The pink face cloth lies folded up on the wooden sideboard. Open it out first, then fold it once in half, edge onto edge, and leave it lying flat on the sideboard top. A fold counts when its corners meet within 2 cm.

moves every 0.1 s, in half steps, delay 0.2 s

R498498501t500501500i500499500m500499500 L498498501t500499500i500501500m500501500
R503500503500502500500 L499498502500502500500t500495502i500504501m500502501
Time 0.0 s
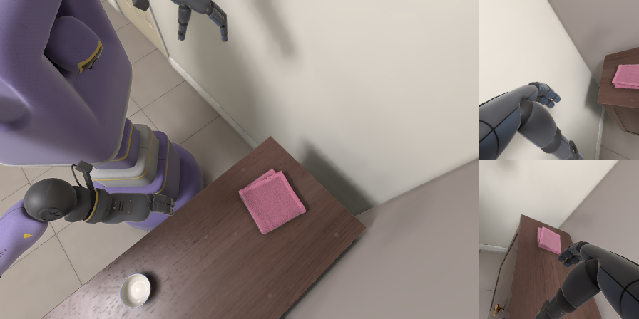C567 R442645278500600500600500501083t517489604i526592607m507592607e356621240 L476607375500600500400500498083t517511604i526408607m507408607e442574449

R513504505500506500500 L504498501501504498500t500483504i500513502m500507501
R531510508498512499500t500501500i500499500m500499500 L511498499499508498500t500493502i500502500m500501500
R549518511499518498500t500502501i500498500m500498500 L518498496499512498500t500484502i500509501m500504500
R564526515501524498500 L524496494497516495500t500503499i500502499m500502499
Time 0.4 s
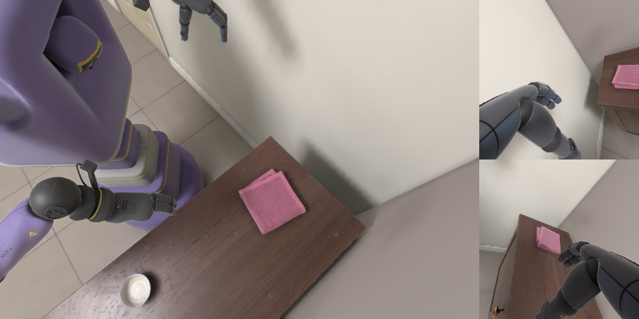C567 R444646279500600500600500498083t517490604i526591607m507591607e358622240 L477607375501600500400501500073t517502607i526414608m507414608e442574450

R578532518501528498500t500502501i500497500m500497500 L529496493498518493500t500503498
R584532520499530498500 L531496494498520493500t500505498i500502499m500502499
R586532520499530498500t500502500i500499500m500499500 L531496492497522495500t500501500i500502500m500501500
R585532522501530498500t500505501i500497500m500499500 L531496492497522495500t500487501i500511500m500506500
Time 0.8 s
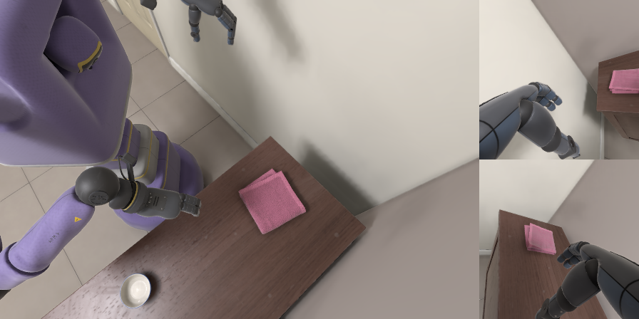C567 R459653282501600499598499480081t517492605i526589607m507589607e373628243 L483606373504600499401504512068t517500606i526416607m507416607e442575450

R585532522501530498500t500512502i500492501m500496501 L531496492498520493500t500497500i500505500m500505500
R586534520499530498500t500505501i500495500m500497500 L531496492498520493500t500500499i500504500m500504500
R584534518499530498500t500513501i500490500m500495500 L531496492498522493500t500503499i500504500m500504500
R584532518499530498500t500499500i500498500m500500499 L531496492498522493500t500500499i500505500m500505500
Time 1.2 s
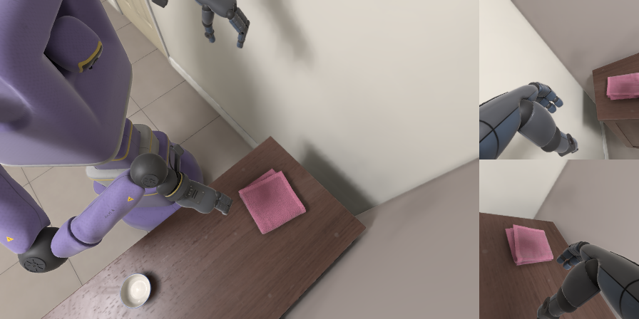C567 R478661286501600499591499458070t517499607i526585607m507585607e391638257 L490606371508600496404509527056t517494607i526422607m507422607e442577451

R584532520499530498500t500495499i500501500 L529496491498520493500t500497500
R586534520499530498500i500502500m500502500 L529496491497520495500t500497500i500505500m500505500
R586534518499532498500 L531498492497520495500t500496500
R578530516499528498500t500498499 L529498493497520495500e503500490
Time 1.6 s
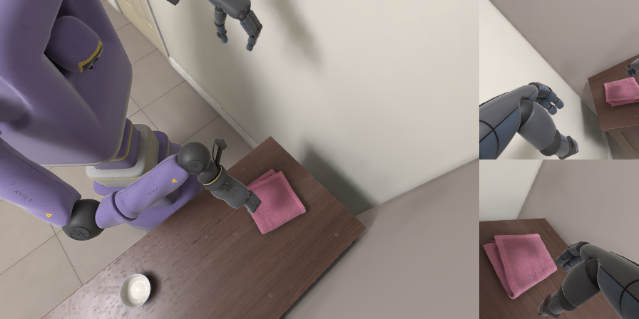C567 R497669290501600498579498439067t517500607i526583607m507583607e407641273 L498606368511599494410513542053t517495606i526427607m507427607e442579450

R569526512501526498500 L525496492499518496500t500496500
R551520509501520498500 L516494494499512496500i500503499m500502499
R533514507499512498500 L509496496499508496500t500486499i500510498m500506499
R516506502499506498500 L504498499499504498500t500495499i500504499m500502499
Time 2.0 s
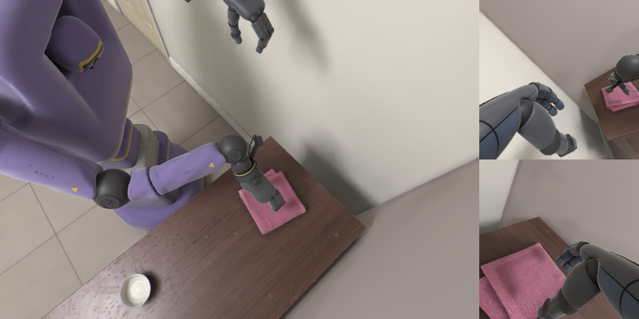C567 R513676293501600498565497424070t517497606i526583607m507583607e422636289 L504606367513599491417516554046t517492606i526430607m507430607e443579448

R504500501 Lt500501500i500498500m500498500
hold
hold
hold
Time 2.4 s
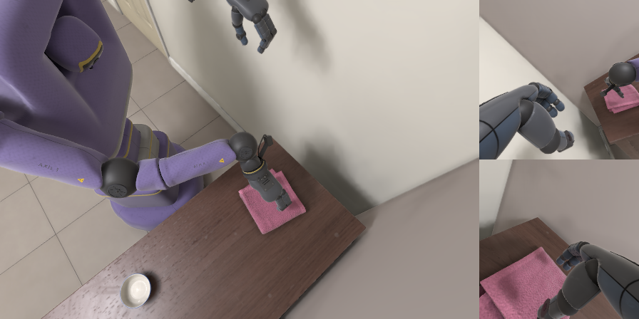C567 R517678294502600497561496421071t517497605i526583607m507583607e427632295 L506606366514598490419517556039t517487605i526432606m507432606e443579448

hold
L498496501
R494494500 L496494501
hold
L496496501
hold
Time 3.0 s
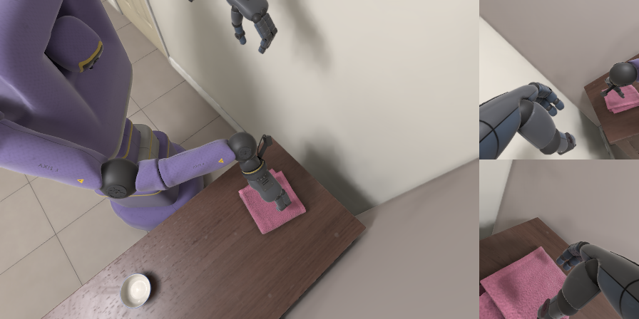C567 R517678294502600497562496421071t517497605i526583607m507583607e426632294 L506605366514598490419518556044t517489606i526430606m507430606e443579448

hold
Re508490492
Re511482480
Re512478476
Re514476477
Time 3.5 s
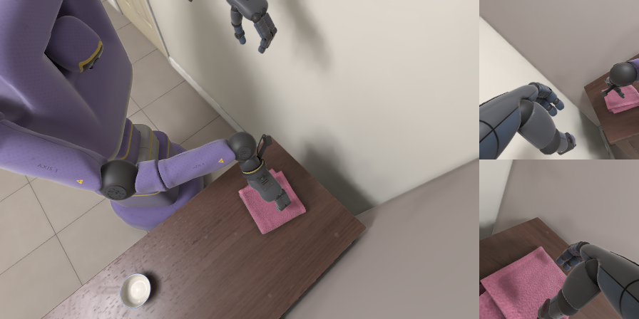C567 R517678294502600497561496421071t517497605i526583607m507583607e427632293 L506605366514598490419518556044t517489606i526430606m507430606e443579448

Re514474479
Re515474481
R496498501e515472481
Re515472483
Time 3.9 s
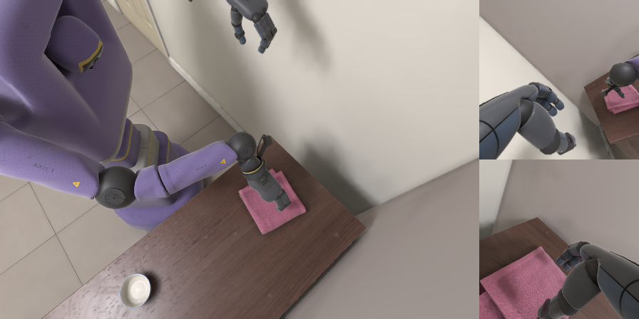C567 R517678294502600497561496421071t517497605i526583607m507583607e429628288 L506605366514598490419518556044t517489606i526430606m507430606e443579448

Re516472488
Re515472489
R498498499e517470492
R496498499e516470494
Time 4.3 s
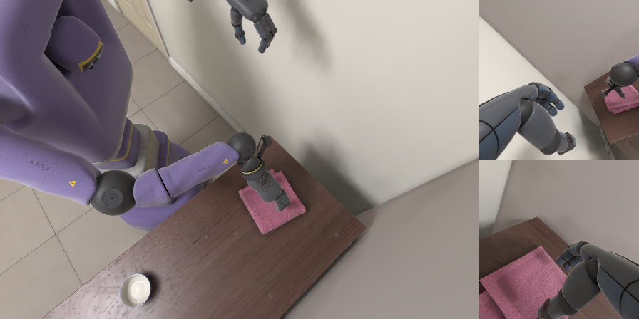C567 R516678294503600497561496421071t517497605i526583607m507583607e431622283 L506605366514598490419518556044t517489606i526430606m507430606e443579448

Re516470496
Re517470498
R498496501499500502500e516470502
Re515470504
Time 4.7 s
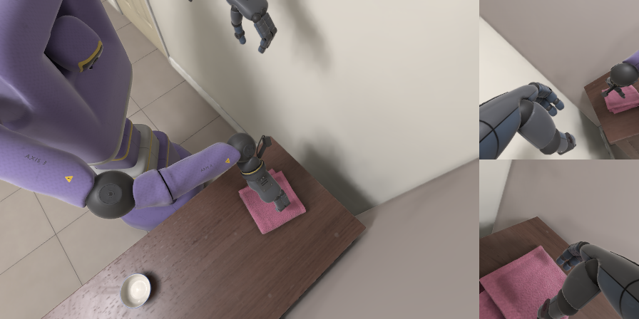C567 R516678294503600497561496421071t517497605i526583607m507583607e434616280 L506605366514598490419518556044t517489606i526430606m507430606e443579448

R496496499e515470504
Re512472503
hold
hold
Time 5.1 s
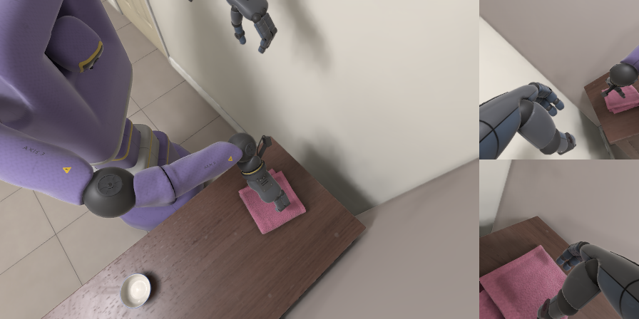C567 R516678294502600497561496421071t517497605i526583607m507583607e437609279 L506605366514598490419518556044t517489606i526430606m507430606e443579448

hold
hold
L496502501e501514498
L498506501e501522498
Re504506499 L498510501e503528495
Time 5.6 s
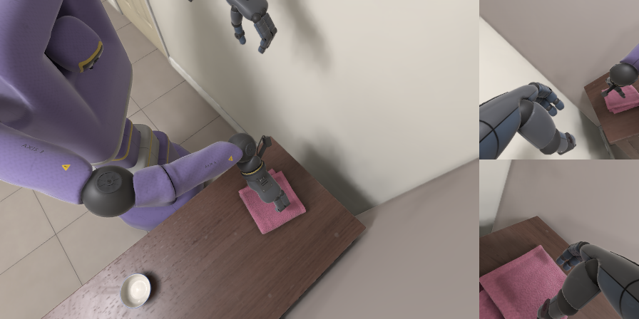C567 R516678294502600497561496421071t517497605i526583607m507583607e438607279 L506605366514598490419518556044t517489606i526430606m507430606e443579448

Re505506495 L498510501e503530495
Re504510493 L496514501500502500500e505532495
R498494501e504512493 L496518501e505532497
Re504514491 L498522501e505536495
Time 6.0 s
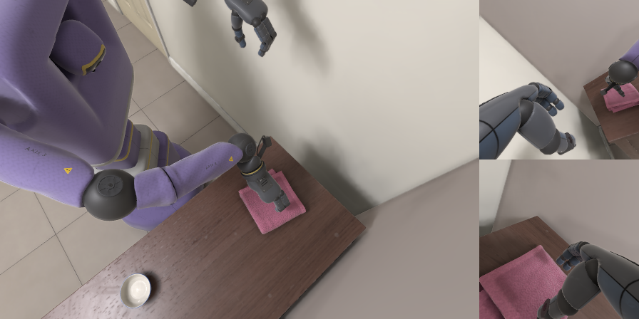C567 R516678294502600497561496421071t517497605i526583607m507583607e438608278 L506608366514598490419517556044t517489606i526430606m507430606e444585448

Re505514489 L498524501e505540495
Re505516489 L498526499e507544496
Re505518487 L498528501e507544496
Re506520485 L498532501e509548498
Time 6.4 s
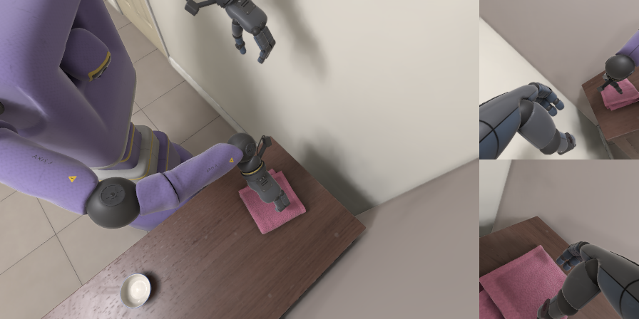C567 R517678294502600497561496421071t517497605i526583607m507583607e439611275 L506614366514598490419517556044t517489606i526430606m507430606e445592448

Re508520486 L498534501e509550498
Re508522486 L498536501e509552496
Re508524486 L498538501e509554496
R496496499e508526486 L496540501e511556497
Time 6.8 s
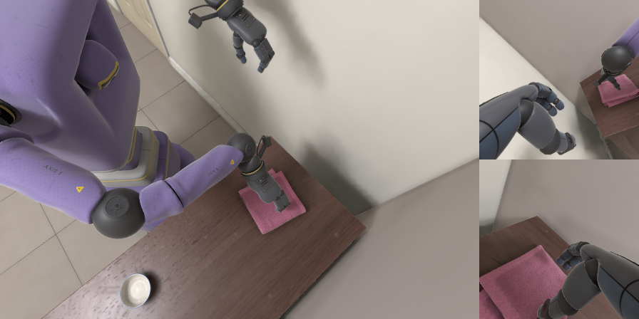C567 R517677294502600497561496421071t517497605i526583607m507583607e440614271 L506622366514598490419517557044t517489606i526430606m507430606e446603448

Re508526486 L498540501e511556497
Re509524488 L498542501e511556497
Re509524490 L498544501e511556499
Re509526490 L498544501e511556499
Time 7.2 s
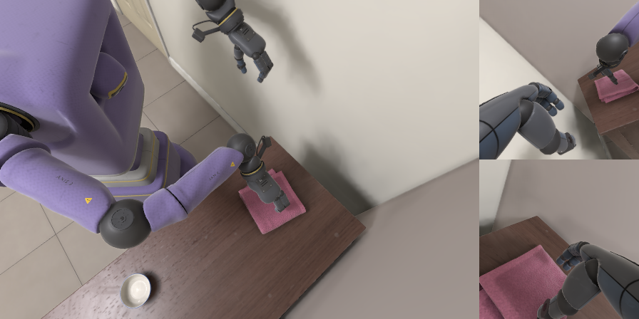C567 R516677293502600497561496421071t517497605i526583607m507583607e441620267 L506631366514598490419517556044t517489606i526430606m507430606e448614448

Re511526490 L498544501e511558497
Re511526490 L498542501e513556497
Re511526490 L498538501e513554497
Re510526492 L498538501e513554497
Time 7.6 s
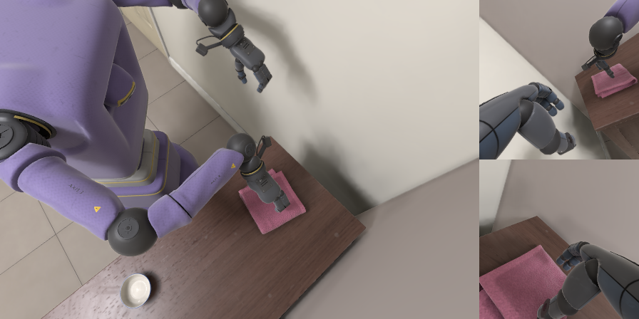C567 R516677294502600497561496421071t517497605i526583607m507583607e443625264 L506642366514598490419517556044t517489606i526430606m507430606e451627448

Re512526493 L496538501e513552497
Re512528493 L498538501e513552497
Re512528493 L498536501e513552497
Re512528495 L498536501e513552497
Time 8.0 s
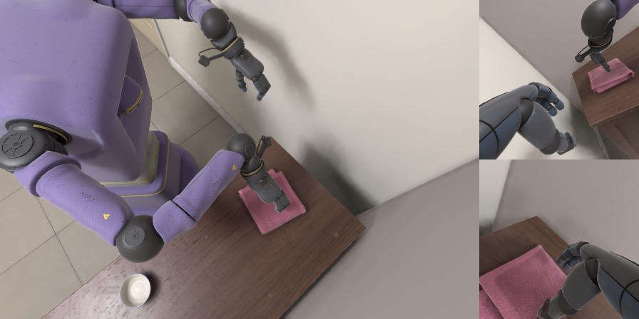C567 R517677294502600497561496421071t517497605i526583607m507583607e445630261 L506650366514598490419517557044t517489606i526430606m507430606e453638448

R496498501e514526495 L498534501e513550497
Re514526495 L498534501e516550496
Re516528496 L498534501e516552496
Re516528496 L498532501e516552496
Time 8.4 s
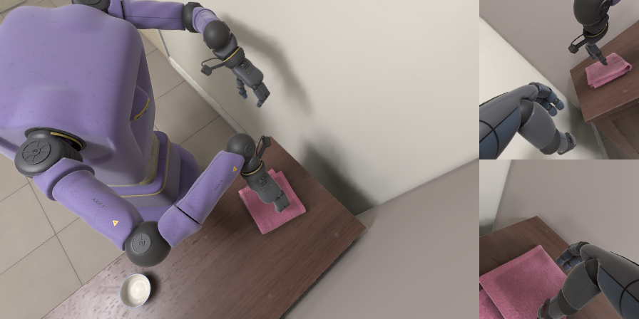C567 R516677294502600497561496421071t517497605i526583607m507583607e446636259 L506659366514598490419517556044t517489606i526430606m507430606e456650448

Re516526496 L498528501e518548494
R498498499e515524498 L496526501e516544496
Re513522499 L496524501e512540495
Re512518501 L496520501e509534496
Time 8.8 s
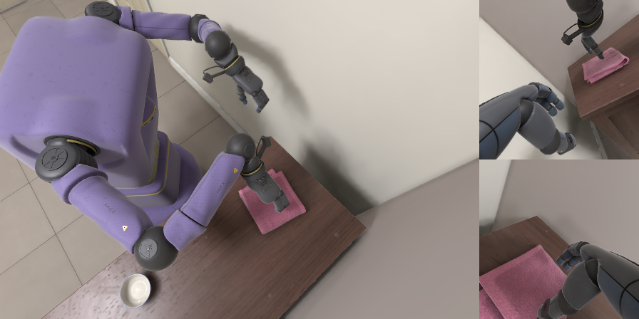C567 R516677294502600497561496421071t517497605i526583607m507583607e449641257 L506666366514598490419517557044t517489606i526430606m507430606e460660448

R498498501e512516503 L498518501e507530496
Re510514503 L499516502e505528495
L498512501e503524495
L496510501e503520495
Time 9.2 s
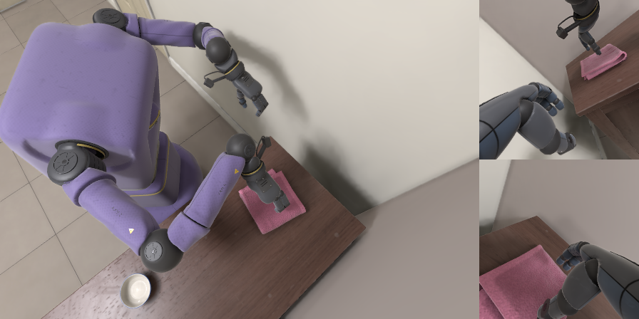C567 R516677294502600497562496421071t517497605i526583607m507583607e451645256 L506671366514598490419518556044t517489606i526430606m507430606e462668447

Le502516494
L498502501
hold
hold
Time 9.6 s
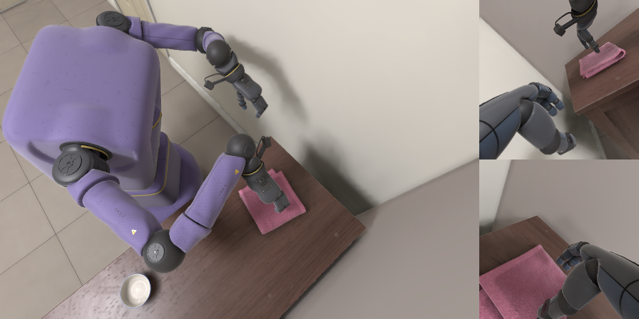C567 R516677293502600497562496421071t517497605i526583607m507583607e452647256 L505673366514598490419517556044t517489606i526430606m507430606e463672446

hold
R504510501500502500500
R508520500500504500500e508502508
R515530498500508500500e510498511
R518534496500508500500e511504513
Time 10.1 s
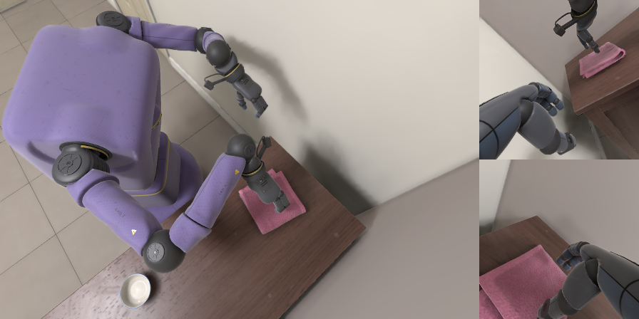C567 R517678293502600497561496421071t517497605i526583607m507583607e452647256 L505673366514598490419517557044t517489606i526430606m507430606e462672446

R515530498502506501500
R511522499502506501500
R504510499500504500500
R500502500
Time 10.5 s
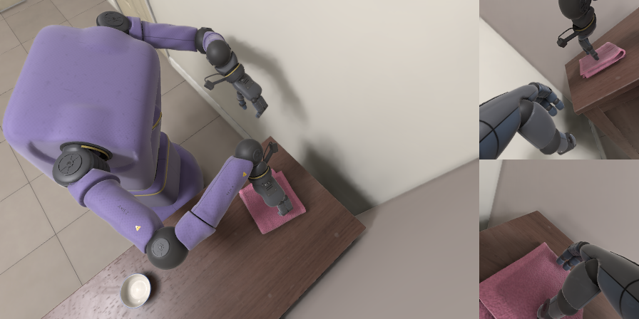C567 R520685293502600498557497418071t517497605i526583607m507583607e453648258 L505673366514598490419517556044t517489606i526430606m507430606e463672446

hold
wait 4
R499496504
hold
hold
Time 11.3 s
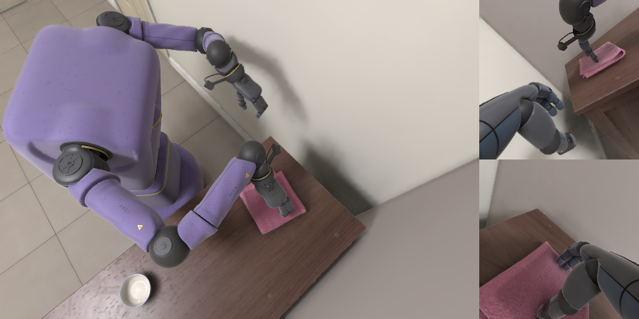C567 R521687292501600498555497417071t517497605i526583607m507583607e454649259 L505673366514598490419517557044t517489606i526430606m507430606e463672446

hold
R498500501
R498504501
R498508501
R498508499
R498508499
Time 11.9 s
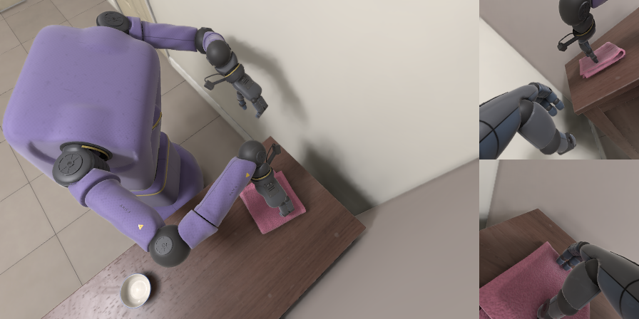C567 R522688293501600498555497417071t517497605i526583607m507583607e454649259 L505673366514598490419517556044t517489606i526430606m507430606e463672446

R498496501
R498494501
hold
hold
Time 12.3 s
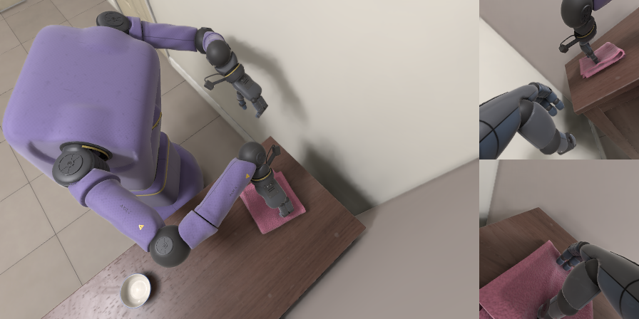C567 R522689293502600498555497417070t517497605i526583607m507583607e454650259 L505673366514598490419517556044t517489606i526430606m507430606e463672446

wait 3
R495498503500498500500t500501501
R494498507500494500500
R489500512500488500500
R485500519500484500500
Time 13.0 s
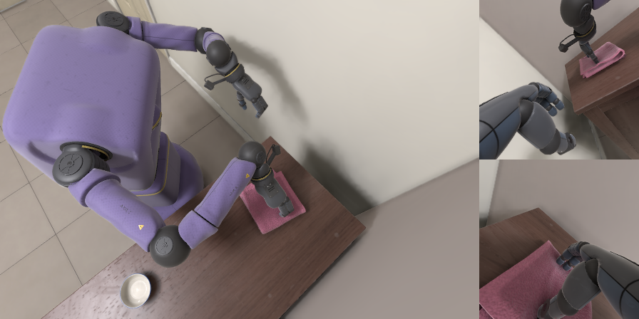C567 R521689293501600498556497417070t517497606i526583607m507583607e454649259 L505673366514598490419517556044t517489606i526430606m507430606e463672446

R482500522500480500500t500504500i500496500m500498500
R482500522500478500500t500511501i500490500m500495500
R483498518500482500500t500520500i500484499m500492500
R488500513500488500500t500516500m500493500
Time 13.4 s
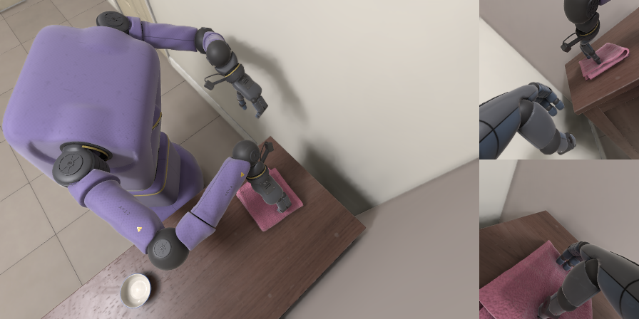C567 R519689296502600498565497424068t517499607i526583607m507583607e453650257 L505673366514598490419517557044t517489606i526430606m507430606e463672446

R492500508500494500500t500508499i500491499
Rt500501499m500498500
Rm500498500
Rt500500499i500493500m500495500
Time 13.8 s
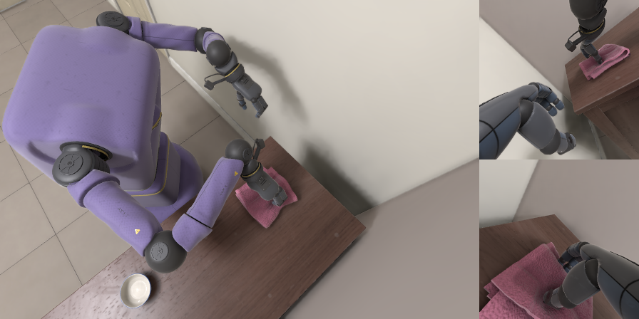C567 R517689299502600498572497431042t517515607i526572606m507572606e452650256 L505673366514598490419517556044t517489606i526430606m507430606e463672446

Rt500500499i500494500
hold
Rm500498500
R498492499
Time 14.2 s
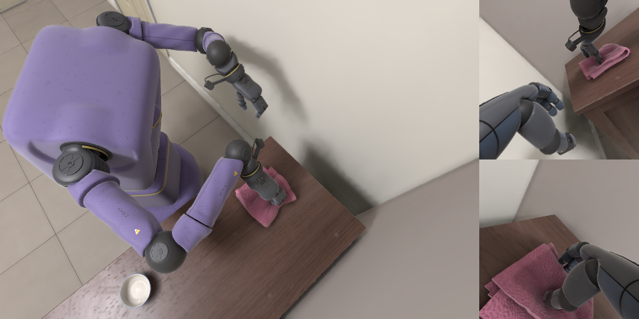C567 R517689299502600498572497431038t517515606i526568606m507568606e452650256 L505673366514598490419517556044t517489606i526430606m507430606e463673446

R498482501 Lt500499500
R498474506500502500500t500497500i500501500m500502500 L499498498t500494499i500503500m500502500
R497470510500504500500i500503500m500503500 L500498494500502500500t500497500m500503500
R495474517500508500500t499491500i500509500m500509500 L503500488500504500500t500489499i500507499m500504500
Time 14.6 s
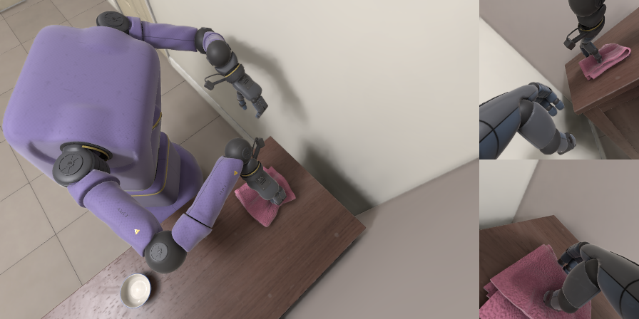C567 R516687299502600498572497431037t517514605i526567606m507567606e452650256 L505673366514598490419517556043t517489606i526430606m507430606e463673446

R495484526500512500500t500495500i500505500m500505500 L504504485500506500500t500499500i500503500
R496492530502514501500t500497500e523488531 L505504483500508500500t500491499i500506499m500503500
R494496530502514501500t500503500i500496500m500496500e521478530 L505504481500508500500t500501500i500502500
R494496530500514500500t500511500i500494500m500497500e521476532 L504504478501508498500t500494499i500504499m500502500
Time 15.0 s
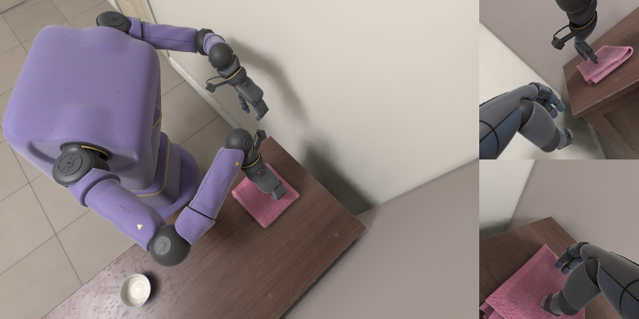C567 R516683303501600499567498426050t517508605i526573606m507573606e454648259 L506674363514599490421517559032t517482605i526435606m507435606e463672444

R494496531500514500500t500505500i500497500m500497500e520476534 L504504478499508498500t500502501i500502501m500502501
R494496531502514501500t500504500i500495500m500495500e518476534 L505504481498508499500t500494499i500505499m500502500
R494496530501514502500t500508499i500492499e516476533 L505504481500506500500t500502501i500501501m500501501
R494498530501514502500t500502500i500497500e516484533 L505504481500506500500
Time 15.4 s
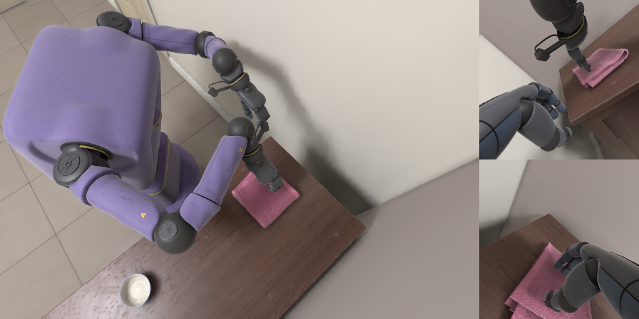C567 R515683310501600499559499419039t517514606i526569606m507569606e458643265 L508675358514598488425518564026t517480605i526438606m507438606e463672441

R495498528502514501500t500508499i500494499m500497500e514484533 L505502481500506500500
R494498521500510500500t502520495i500485496m500492499e511486528 L504502486500506500500
R496494514500506500500t500503500i500496500m500498500e508490519 L500498492
R496496507500504500500t500493501i500502501m500502501e505498512 L499500496
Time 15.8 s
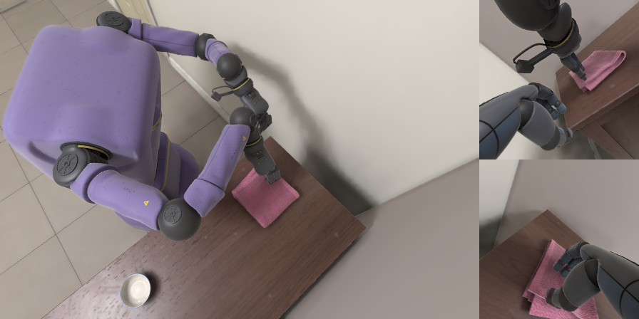C567 R515683316499600501550501414028t517520605i526564606m507564606e461638272 L510677354513599488428517567026t517480606i526439607m507439607e464672437

hold
R498498501
hold
hold
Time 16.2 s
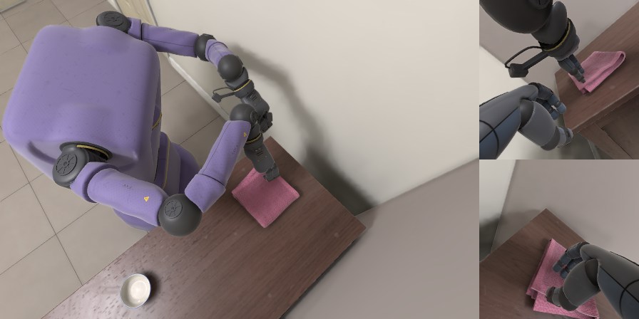C567 R514683317499600501548501412029t517519605i526563607m507563607e462636274 L510677353513598488429517568027t517481606i526439607m507439607e464672436

hold
R497498503 L491498504
R495502505e501492504 L485502509
R494506507e500488506 L478506513
R494506507e502490509 L476508514
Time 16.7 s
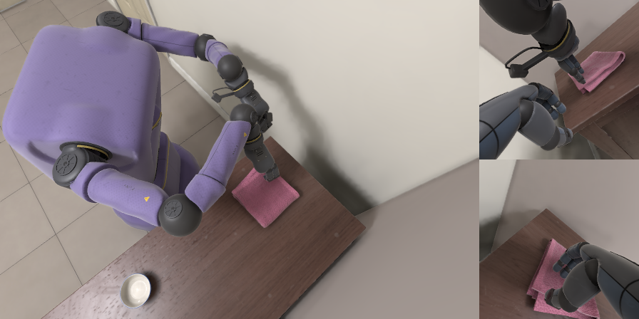C567 R514683317499600501548501412031t517517605i526564607m507564607e462637274 L509677353513598488429517568027t517481606i526439607m507439607e464672437

R494504507e502496507 L476506512
R495504505e501494504 L481504510
hold
L495498503
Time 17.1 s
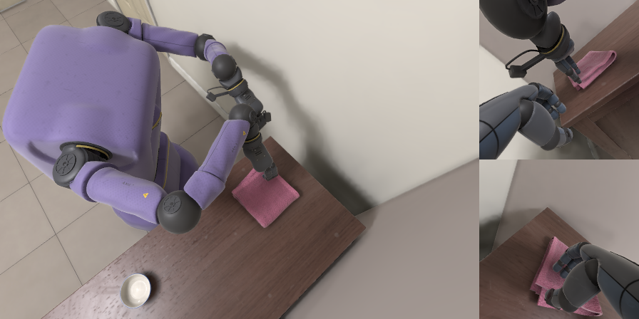C567 R513685319500600501548501412031t517517605i526564607m507564607e462634275 L505679356513598488429518568027t517481606i526439607m507439607e463675440

hold
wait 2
R498500499
R498504499e501496504
R498508499e500490506
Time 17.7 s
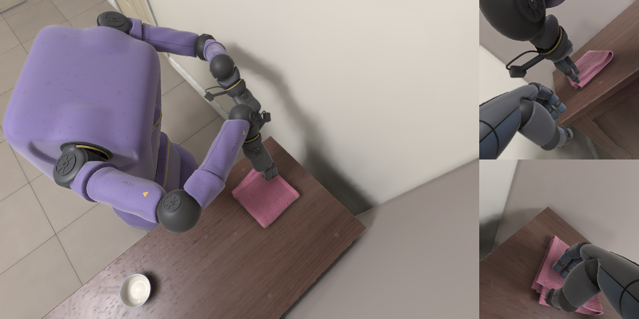C567 R513685319499600501548501413031t517517605i526564607m507564607e462633275 L504679357513598488429517568027t517481606i526439607m507439607e462676441

R498506501e500492506
R498506501e501498504
R498506501
R498506501
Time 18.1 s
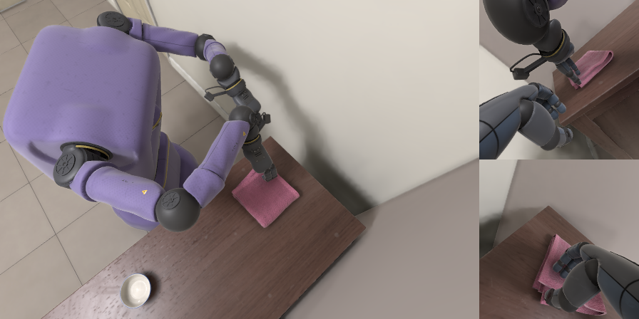C567 R513687319499600501548501412031t517517605i526564607m507564607e461632276 L504679356513598488429517568027t517481606i526439607m507439607e462675441

R498506501
R498496501
hold
Ri500500499
